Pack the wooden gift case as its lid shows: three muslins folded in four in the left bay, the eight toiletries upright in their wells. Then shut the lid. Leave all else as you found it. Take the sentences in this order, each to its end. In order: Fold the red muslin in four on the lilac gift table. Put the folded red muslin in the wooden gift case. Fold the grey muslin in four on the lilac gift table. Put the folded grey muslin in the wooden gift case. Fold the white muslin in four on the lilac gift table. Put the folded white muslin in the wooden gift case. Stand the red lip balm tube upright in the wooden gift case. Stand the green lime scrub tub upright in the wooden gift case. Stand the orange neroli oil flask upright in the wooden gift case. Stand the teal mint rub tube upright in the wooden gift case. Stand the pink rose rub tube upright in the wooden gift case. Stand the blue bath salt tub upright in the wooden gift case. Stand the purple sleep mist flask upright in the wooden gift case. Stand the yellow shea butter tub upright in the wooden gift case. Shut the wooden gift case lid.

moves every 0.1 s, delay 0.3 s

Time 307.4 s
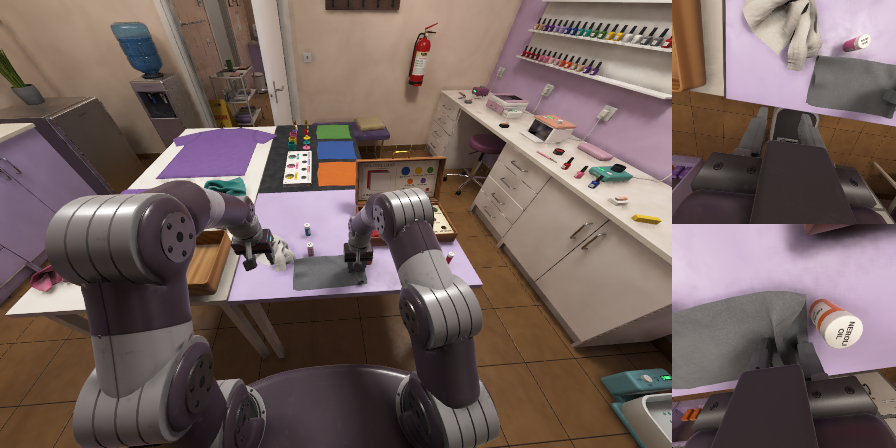C545 R517678367500600499600500507043e529568324 L443640351500599514600499507045e448542287

R494480500500500500506
R492482500
R490487500500500500508
R486490500
R481492500500500500509
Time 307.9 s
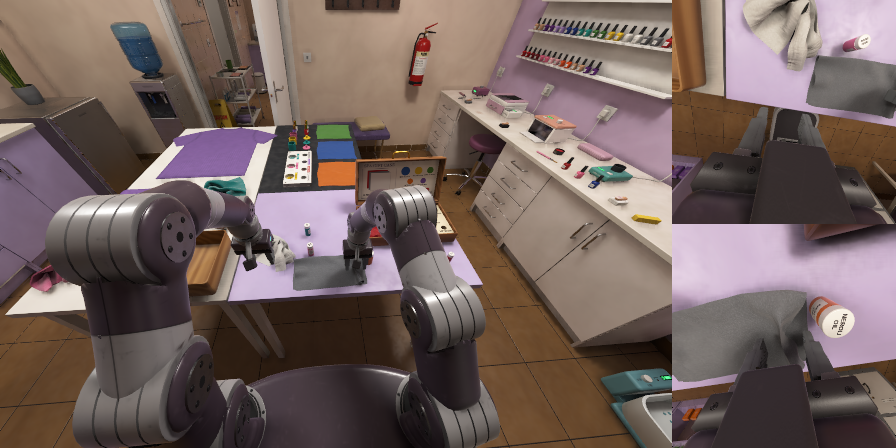C545 R515671368500600500600500507052e528564322 L443640351500599514600499507045e448542287

R477494499
R473495499500500501508
R471497499
R471497499
R477498499
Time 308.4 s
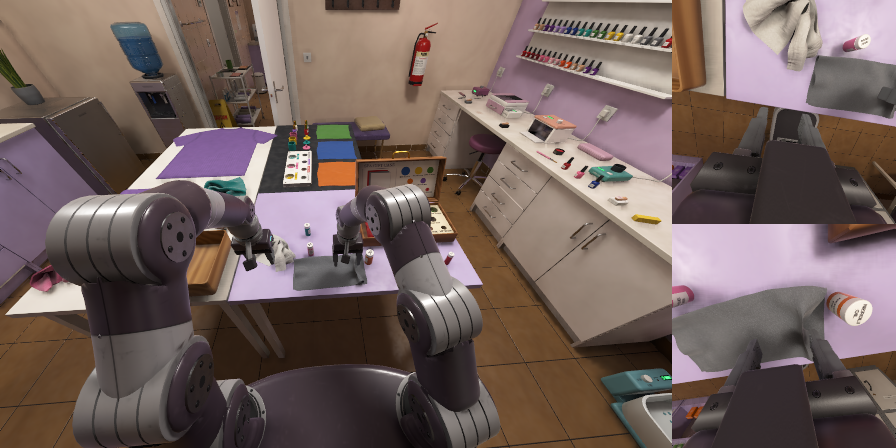C545 R504667368500600500600500507077e523564320 L443640351500599514600499507045e448542287

R485499499
R492499499
R498499499500500500503
hold
hold
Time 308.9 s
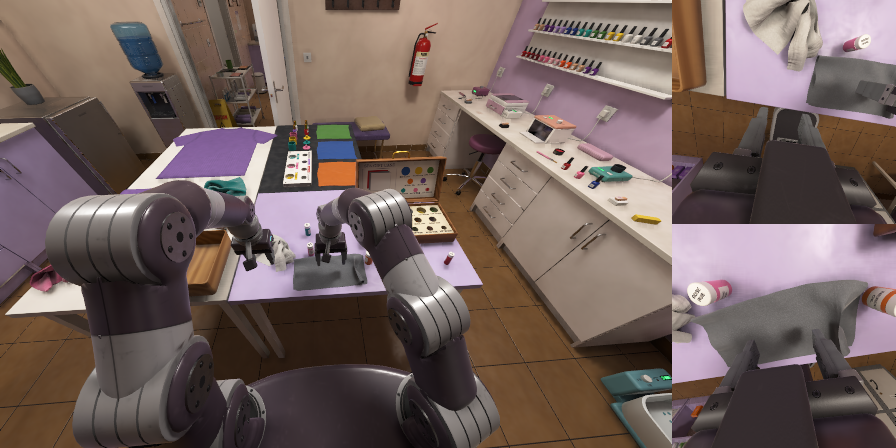C545 R493666368500600500600500507077e517566319 L444640351500599514600499507045e448542287

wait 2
R501501499
R501503499
R500504499
R500504499
R500505498
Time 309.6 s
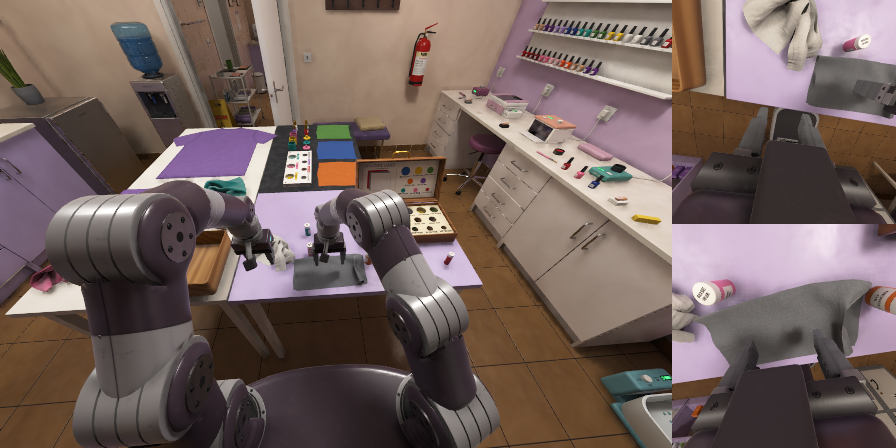C545 R493667368500600500600500507080e517567320 L443640351500599514600499507045e448542287

R501505498
R501505499
R500504499
R500504499
R500505499
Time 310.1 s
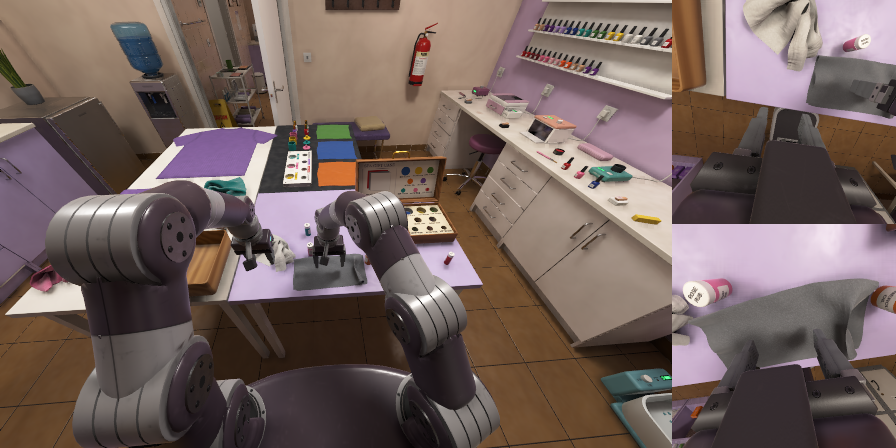C545 R493670367500600500600500507080e516568321 L443640351500599514600499507045e448542287

R501505499
R501505498
R500505498
R500505499
R500504499
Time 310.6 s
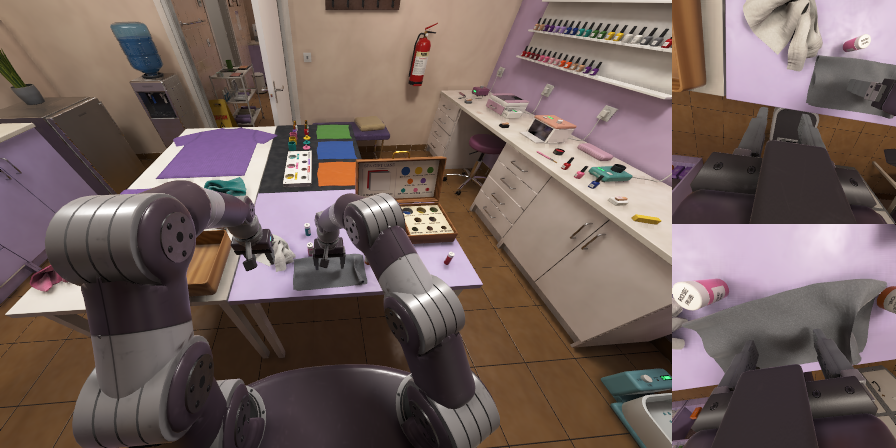C545 R493673367500600500600500507080e516570322 L443640351500599514600499507045e448542287

R501504499
R501505499
R500505499
R500505498
R500504498
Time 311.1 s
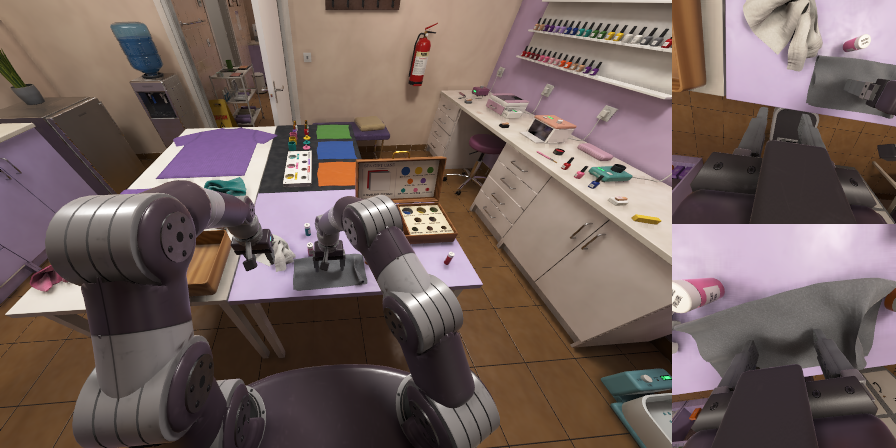C545 R493676367500600500600500507080e515572322 L443640351500599514600499507045e448542287

R501502499
hold
hold
R500500499
R500501499
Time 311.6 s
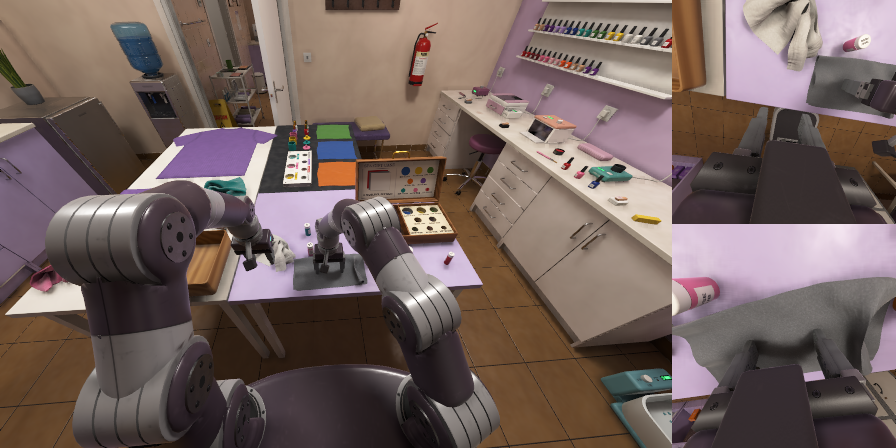C545 R493678367500600500600500507080e515573323 L443640351500599514600499507045e448542287

R500502499
R501502499
R501503499500499500490
R501504499500499500490
R501503499500500500494
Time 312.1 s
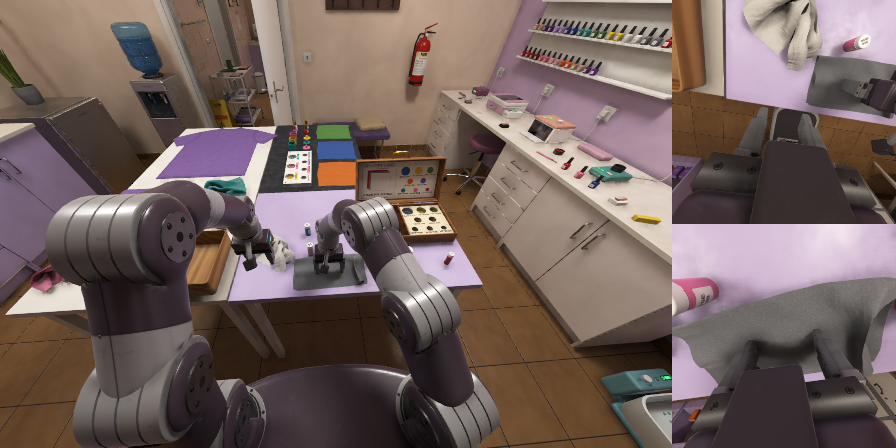C545 R492679367500600500600500507080e515573323 L443640351500599514600499507045e448542287

hold
hold
hold
R501503499500500500490
R501503499500500500490
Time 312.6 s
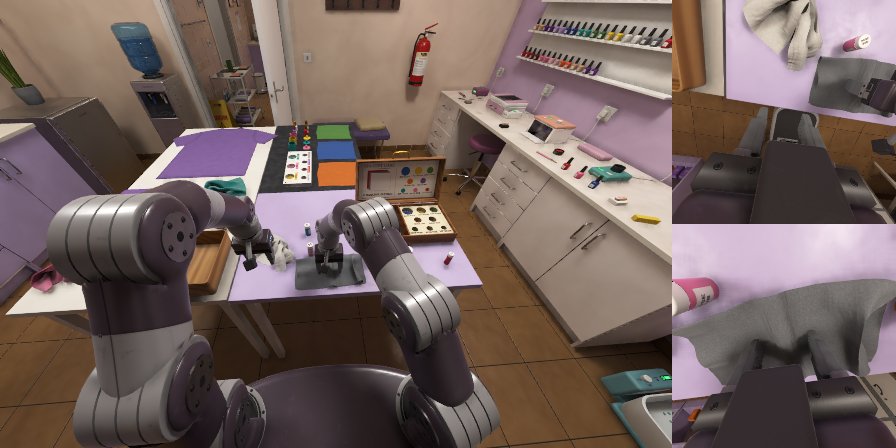C545 R492679367500600500600500508065e515573324 L443640352500599514600499507045e448542288

R501503498500500500497
hold
R501503498500500500490
R501503498500500500490
R501503499500500500495
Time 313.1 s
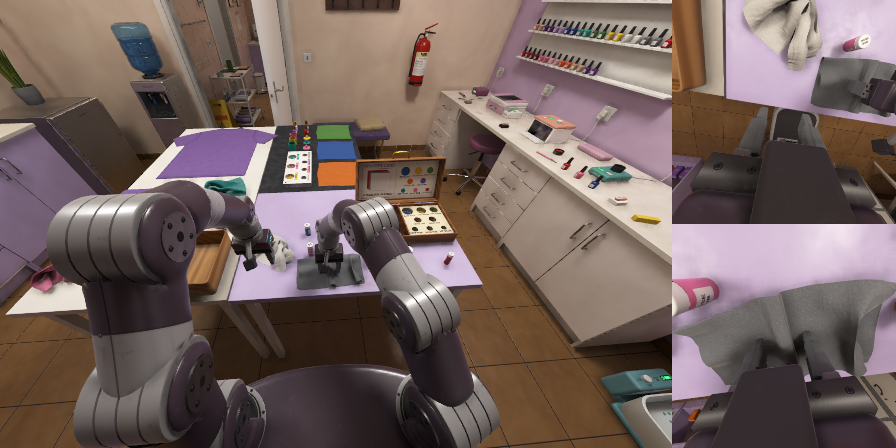C545 R492679367500600500600500508044e515573323 L443640351500599514600499507045e448542288

hold
hold
hold
R501503498500500500490
R501504498500500500490
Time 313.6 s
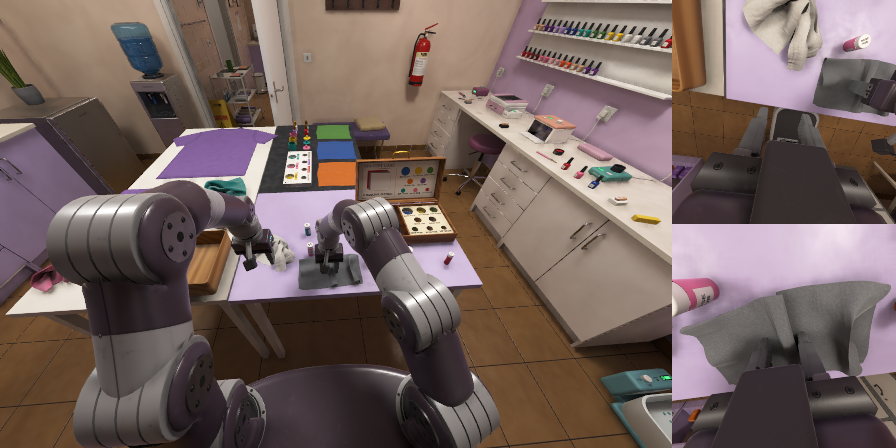C545 R492679367500600500600500508039e515573324 L443640351500599514600499507045e448542288

R501503498500500500495
hold
R501503498500500500490
R501503498500500500490
R501504498500500500495
